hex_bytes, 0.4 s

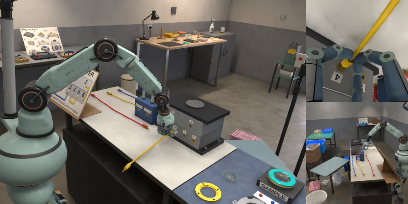R 128 714 1194, 21 96 19, -75 3 67, 4, tips 0 -16 133, 0 3 133, -9 7 132. Base. Camera 1612, 3 40 91, 100 -7 0

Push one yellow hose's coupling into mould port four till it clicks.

7F47F97FD8068077F1E4280083F7C17CD7DA78D8357DB79A800800800
